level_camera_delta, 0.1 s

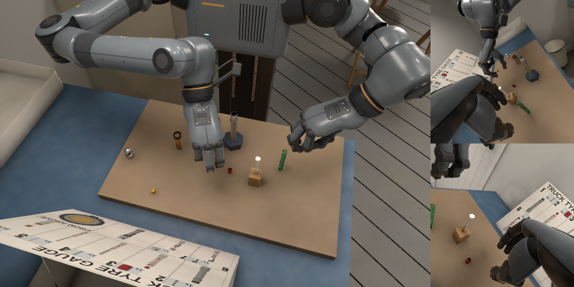R -24 604 403, 0 100 -1, 14 -1 -99, 35, tips 17 21 124, 26 72 124, 6 72 124, -13 41 67. L 187 555 398, -2 100 0, 100 2 9, 35, tips 16 -21 123, 26 -73 125, 6 -72 125, -13 -40 67. Camera 726, -2 81 58, 100 3 0

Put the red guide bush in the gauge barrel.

R525533507500498500501t500499500i500500500m500501500r500500500 L493521509500516500501t500500500i500500500m500499500r500500499
